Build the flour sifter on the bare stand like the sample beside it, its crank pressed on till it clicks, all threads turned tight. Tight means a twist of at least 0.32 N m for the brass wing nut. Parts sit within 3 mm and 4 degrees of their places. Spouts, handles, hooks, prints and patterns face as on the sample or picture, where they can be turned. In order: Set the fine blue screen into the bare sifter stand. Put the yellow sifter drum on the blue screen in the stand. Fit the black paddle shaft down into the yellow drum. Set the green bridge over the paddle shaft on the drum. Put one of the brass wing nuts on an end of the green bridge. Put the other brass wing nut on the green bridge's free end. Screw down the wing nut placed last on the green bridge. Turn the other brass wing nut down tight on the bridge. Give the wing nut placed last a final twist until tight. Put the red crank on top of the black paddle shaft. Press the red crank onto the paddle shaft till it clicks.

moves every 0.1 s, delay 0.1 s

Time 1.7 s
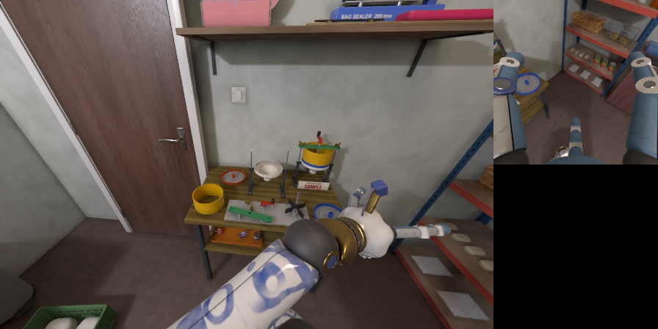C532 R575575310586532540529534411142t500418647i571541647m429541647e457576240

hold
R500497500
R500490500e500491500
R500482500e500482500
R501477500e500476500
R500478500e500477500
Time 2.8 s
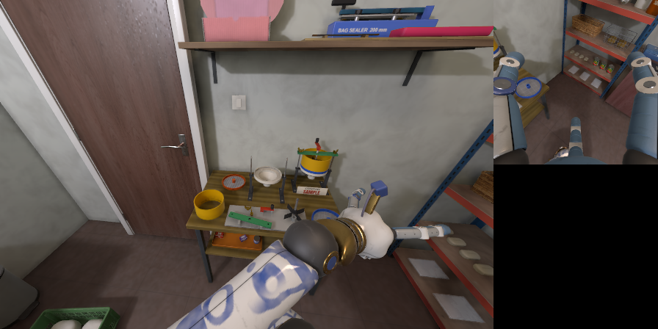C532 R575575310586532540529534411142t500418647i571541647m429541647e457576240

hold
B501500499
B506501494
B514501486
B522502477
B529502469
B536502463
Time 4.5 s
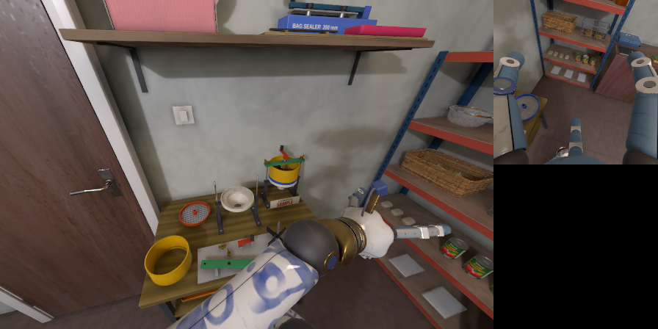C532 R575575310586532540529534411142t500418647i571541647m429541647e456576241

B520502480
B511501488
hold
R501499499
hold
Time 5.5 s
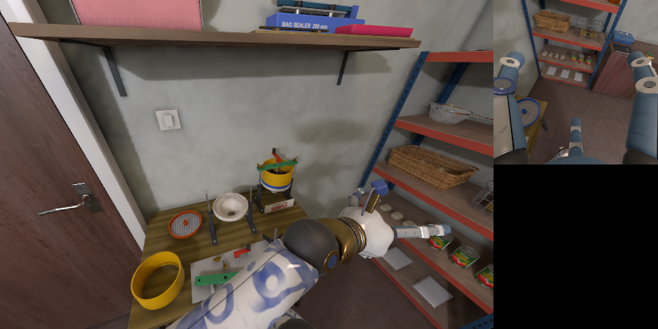C532 R575575310586532540529534411142t500418646i571541647m429541647e457576240

Rt500483490i515509491m485509491
Rt500477484i521512485m479512485
Rt500481485i518510486m482510486
Rt500489490i511506490m489506490
hold
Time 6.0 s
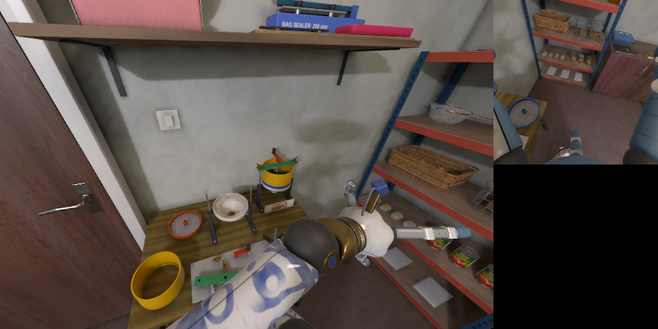C532 R575575310586532540529534411142t500393630i592553632m408553632e457576240

hold
hold
R500508511495498500500t500504503i496498503m504498503
R500517523488496500500t500505504i495497504m505497504
R501527535479493501500t500505504i495497503m505497503
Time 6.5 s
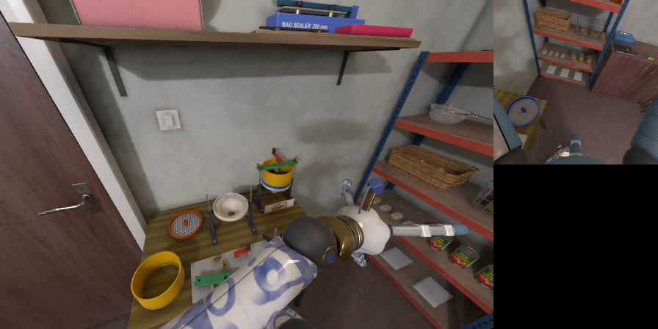C532 R575577313585534540531529410142t500393629i593554631m407554631e458575241

R501532540473489502500t500505504i495497503m505497503
R502536543468485502500t500501500i499500500m501500500
R502538543464481503500t500508505i491495506m509495506
R501540543462477504500t500501501i498499501m502499501
R502541541462473505500t500503502i493496505m507496505
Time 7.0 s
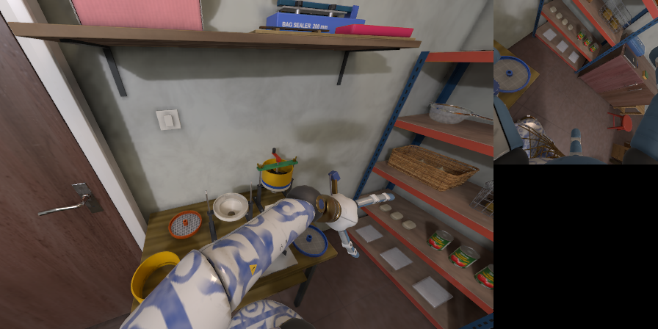C532 R575598336573560533556476421142t500401635i584549637m416549637e476551254

R502541540462469505500t500511506i482490509m518490509
R502542538463466506500t500499500i499500500m501500500
R502543536466464508500t500497499i507504495m493504495
R503544535468463509500
R503545533472461510500
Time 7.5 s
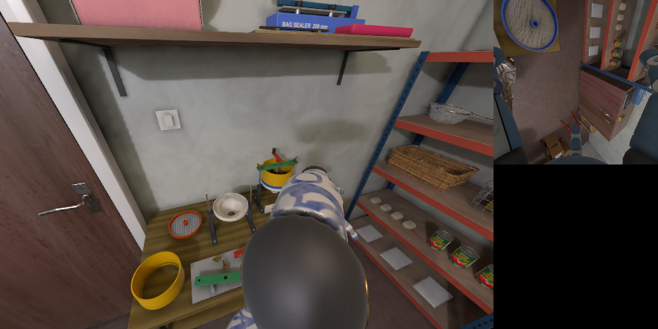C532 R575621355547586521588454494142t500401635i584549636m416549636e518535272

R503547531475460511500
R502550528478460512500
R502552525481461513500
R502554522485463513500e566533537
R503555518489465512500e561538533
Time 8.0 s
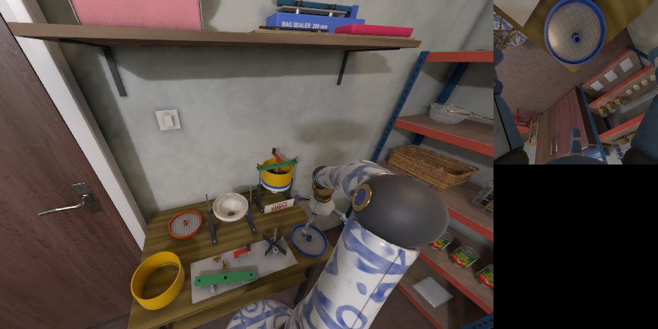C532 R575644368518598508575481563142t500401635i586550635m414550635e549541290

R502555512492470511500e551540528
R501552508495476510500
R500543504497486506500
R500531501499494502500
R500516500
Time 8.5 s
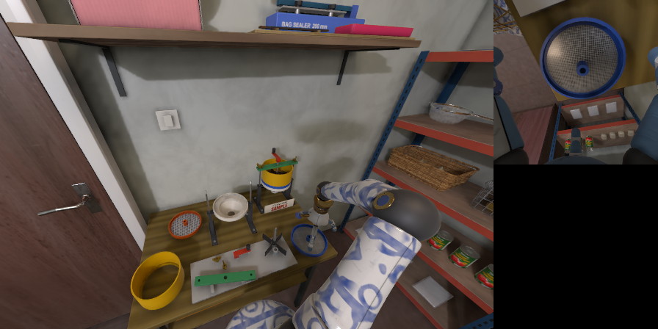C532 R575672372500600499544501590142t500401635i586550635m414550635e574562306

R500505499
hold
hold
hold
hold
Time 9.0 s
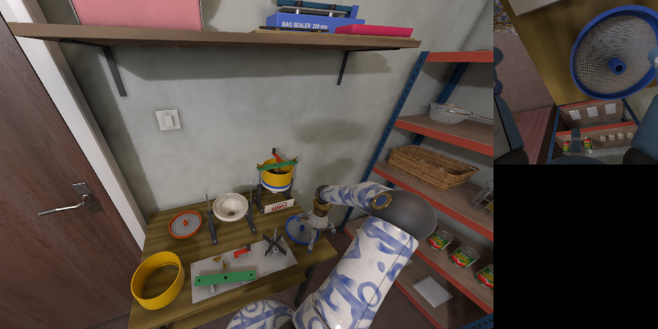C532 R575673372500600500543500590142t500401635i586550635m414550635e574562306

R497497512t500496497i504502498m496502498
R494495525
R491495536
R491498539e498519525
R492505531
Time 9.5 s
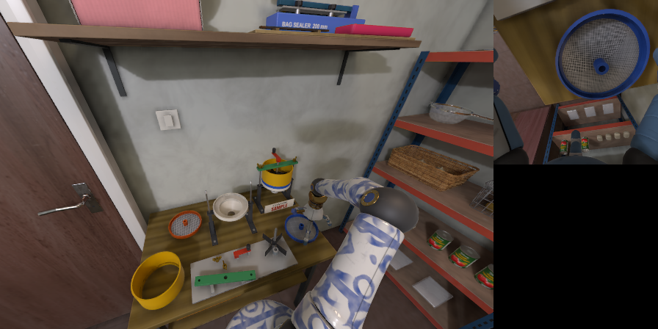C532 R572671385500600499544501590142t500397632i590552633m410552633e573568315

R495512519
R498518509
R499519503
R500513501
hold
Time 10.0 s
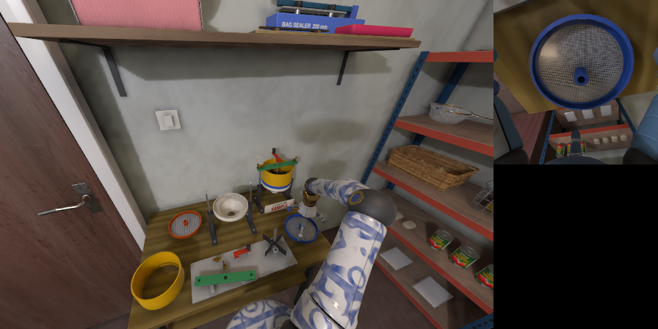C532 R570679391500600499544501590142t500397632i590552633m410552633e573574321

hold
hold
hold
R499508504
R499517507500500501500
R499521506
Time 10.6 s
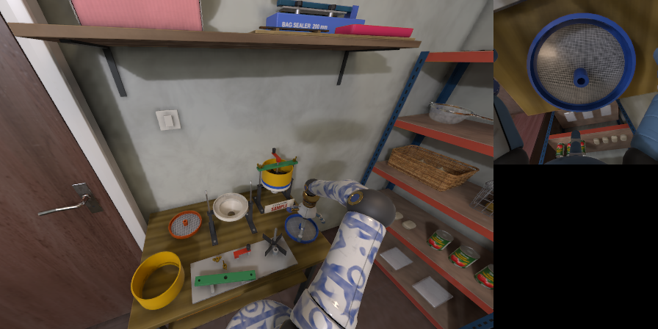C532 R570680391500600500544500590142t500397632i590552633m410552633e573575322

R499518502
R500514500
R500510500
R500506500
hold
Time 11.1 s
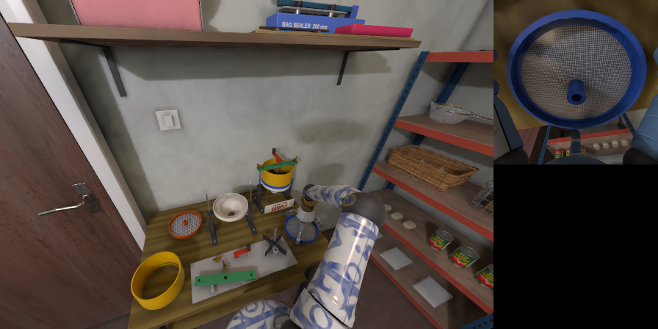C532 R570689393499600500544501590142t500397632i590552633m410552633e574581325

hold
Rt500504503i497498501m503498501
Rt500506505i495497503m505497503
Rt500506505i495497504m505497504
Rt500505504i496498504m504498504
